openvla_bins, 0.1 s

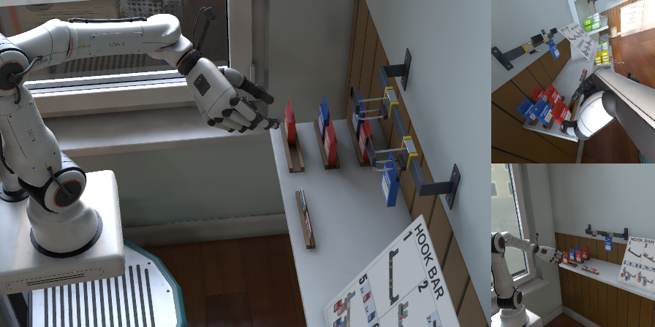R 53 -118 1742, 82 33 47, 11 71 -69, 38, tips 22 25 176, 21 108 178, 9 62 105, -14 57 94, -31 55 85. Base. Camera 2085, -1 -69 -72

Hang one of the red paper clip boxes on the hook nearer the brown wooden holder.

131 129 129 128 128 128 72 128 128 128 128 128 128 128 128 128 128 128 128 128 128 128 128 128 128
